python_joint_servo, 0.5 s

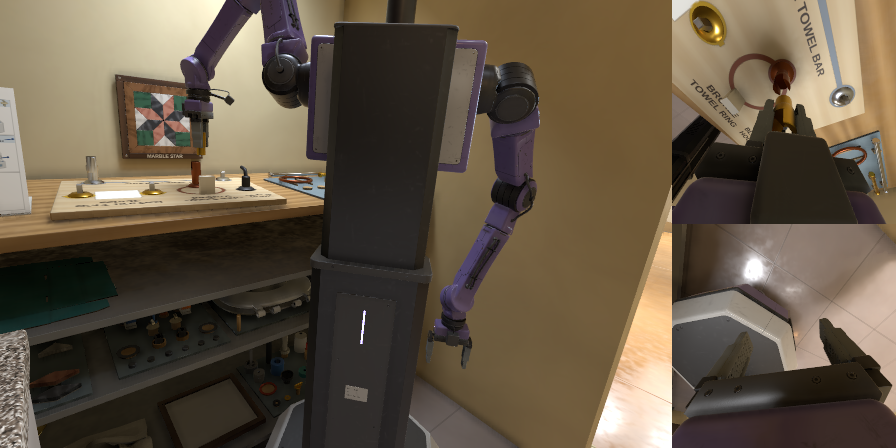R joints 39 23 40 64 -147 -26 118, 199 -242 421, 0 0 -100, 0 -100 0, 94. L joints 162 11 -66 121 32 -50 32, 229 569 1005, 1 0 -100, 99 14 1, 29. Torso joints 759. Base. Camera -774 -31 1082, 95 16 -27, 18 -98 7
right.servo_j([0.682, 0.401, 0.691, 1.113, -2.570, -0.451, 2.061])
right.gripper.move(0.094)
left.servo_j([2.822, 0.184, -1.144, 2.113, 0.565, -0.879, 0.558])
left.gripper.move(0.029)
torso.move(0.759)
base.move(0.000, 0.000, 0.000)

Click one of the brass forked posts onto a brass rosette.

right.servo_j([0.682, 0.401, 0.691, 1.113, -2.569, -0.452, 2.061])
left.servo_j([2.765, 0.341, -1.533, 2.087, 0.781, -0.896, -0.126])
left.gripper.move(0.000)
